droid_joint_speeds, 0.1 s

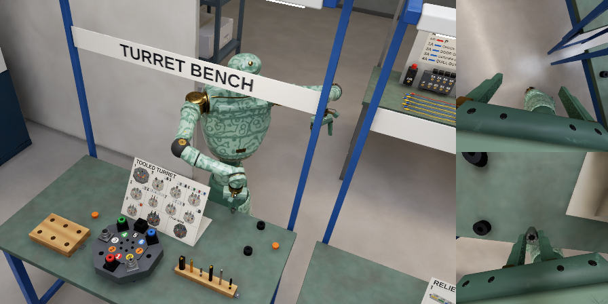R joints 84 32 -96 87 109 -94 106, 504 -162 108, 1 0 -100, -36 -93 0, 24. L joints 73 86 -45 139 133 -125 111, 338 368 330, 31 11 -94, 30 -95 -1, 110. Torso joints 402. Base. Camera 1717 -691 1511, -73 28 -63, 31 95 7

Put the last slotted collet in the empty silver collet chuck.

[0.15, 0.14, 0.01, 0.22, 0.16, -0.13, 0.11, 0.87, 0.00, 0.00, 0.00, 0.00, 0.00, 0.00, 0.00, 0.00, 0.000, 0.000, 0.000, 0.00]
